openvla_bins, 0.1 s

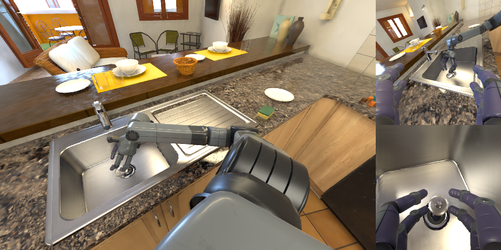R -355 189 738, -55 74 38, -35 -62 71, 47, tips 22 -33 176, 22 33 176, -22 33 176, -22 -33 176. L -521 177 319, 37 -36 86, 82 55 -12, 151, tips 22 88 176, 22 -88 176, -22 -88 176, -22 88 176. Camera 1446, 0 -75 -66

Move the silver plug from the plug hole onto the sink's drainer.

126 131 129 128 128 128 69 128 130 128 128 125 127 128 125 127 128 131 127 128 128 128 128 128 128 255 128 128 128 128 128 128 128 128 128 128 128 128
